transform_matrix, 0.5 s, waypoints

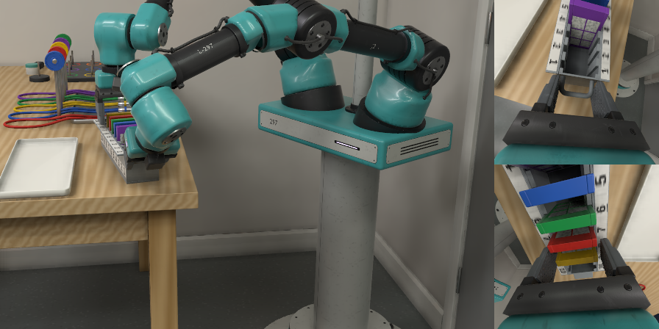R 700 -66 906, 0 0 -100, 95 -31 0, 73. L 774 158 881, -24 -75 -62, -95 31 0, 54. Camera 1469 1327 1315, -60 -73 -32, -78 63 1
right matrix: 0.314 0.949 0.000 0.700 0.949 -0.314 0.002 -0.066 0.002 0.000 -1.000 0.906; gripper: 0.073
left matrix: -0.186 -0.952 -0.243 0.774 -0.588 0.306 -0.749 0.158 0.787 0.004 -0.617 0.881; gripper: 0.054

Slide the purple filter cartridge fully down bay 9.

right matrix: 0.314 0.949 0.001 0.712 0.949 -0.314 0.002 -0.030 0.002 0.000 -1.000 0.936
left matrix: -0.186 -0.952 -0.244 0.774 -0.588 0.306 -0.748 0.158 0.787 0.004 -0.617 0.881; gripper: 0.044
